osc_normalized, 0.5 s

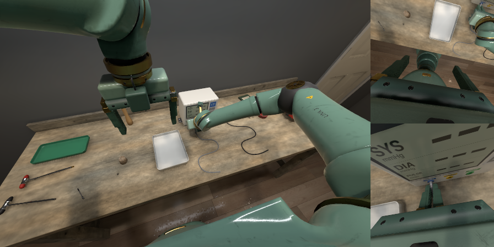R 582 -199 885, 65 1 -76, 1 -100 0, 6. L 349 7 1194, 0 0 -100, 0 -100 0, 110. Camera 129 -22 1415, 65 -19 -74, -27 -96 0

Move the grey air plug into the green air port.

[-0.078, -0.001, -0.003, 0.000, 0.000, 0.000, 1.00, 0.002, 0.001, 0.000, 0.000, 0.000, 0.000, -1.00]
